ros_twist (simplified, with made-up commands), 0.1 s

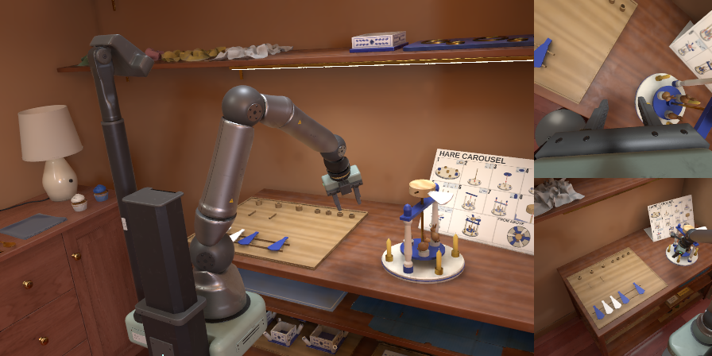R 501 -179 997, 40 0 -92, 54 -81 24, 53. Camera -850 -786 1594, 79 53 -32, 52 -85 -10

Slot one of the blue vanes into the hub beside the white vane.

twist: {linear: {x: -0.008, y: 0.217, z: -0.078}, angular: {x: 0.12, y: 0.15, z: -0.29}}
gripper: {position: 0.053}
